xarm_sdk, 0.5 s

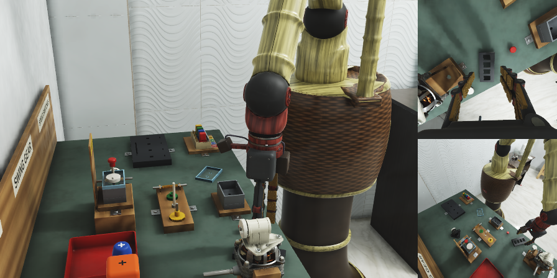R 350 571 84, 0 -1 -100, -42 -91 1, 68. Camera 558 1353 605, -12 -92 -38, -99 13 0
arm.set_servo_cartesian([350.3, 571.4, 84.3, 179.5, 0.1, -25.1])
arm.set_gripper_position(437)

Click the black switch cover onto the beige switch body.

arm.set_servo_cartesian([349.7, 572.6, 63.6, 180.5, -0.1, -25.1])
